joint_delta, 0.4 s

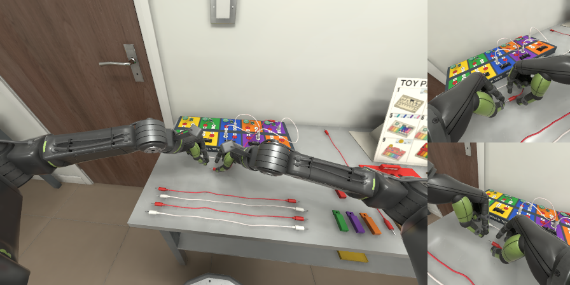R joints 70 34 -79 118 40 -61 88, 462 30 44, 0 50 -87, 98 16 9, 11, tips 15 29 124, 15 66 126, 6 43 75, -10 40 66, -21 39 60. L joints 83 50 -86 121 58 -57 80, 465 73 59, -5 -41 -91, -99 13 0, 0, tips 14 -38 124, 19 -48 125, 6 -44 69, -10 -41 60, -22 -40 55. Torso joints 243. Base. Head 6 42. Camera 105 9 468, 74 7 -67, 10 -100 0

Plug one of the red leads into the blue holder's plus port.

R433499540517449464651499t500501501i500500500m500500500r500500500l500500500 L470497491495461516509500t501497498i499499500m500500500r500500500l501500501 B500500500
